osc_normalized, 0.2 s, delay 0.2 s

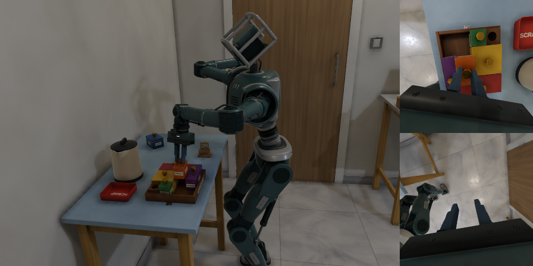R 20 -582 190, 0 0 -100, -29 -96 0, 37. L 395 303 140, 11 18 -98, 86 -52 0, 21. Base. Camera 287 1563 745, 1 -93 -36, -100 1 -6

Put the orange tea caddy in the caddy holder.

[0.000, 0.000, 0.000, 0.000, 0.000, 0.000, 0.32, -0.001, 0.002, -0.100, 0.000, 0.000, 0.000, 1.00, 0.000, 0.000, 0.000]
